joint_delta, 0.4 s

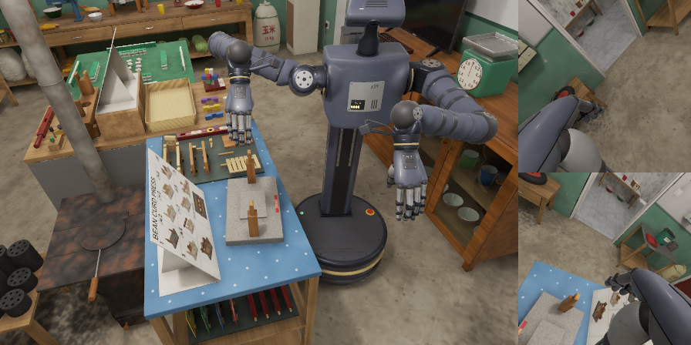R joints 33 115 -8 117 108 -69 23, 402 -415 389, 0 0 -100, 100 0 0, 96, tips 15 -12 123, 21 106 124, 4 106 125, -13 107 122, -28 104 102. L joints 87 10 -66 83 49 -98 62, 611 -18 297, 0 0 -100, -100 0 0, 96, tips 15 12 123, 21 -106 124, 4 -106 125, -13 -107 122, -28 -104 102. Torso joints 659. Base. Camera 1249 -326 957, -75 -6 -65, -3 100 -5

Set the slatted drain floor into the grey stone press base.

R487499509496498502501500 L499499499494499504497500 B404503455
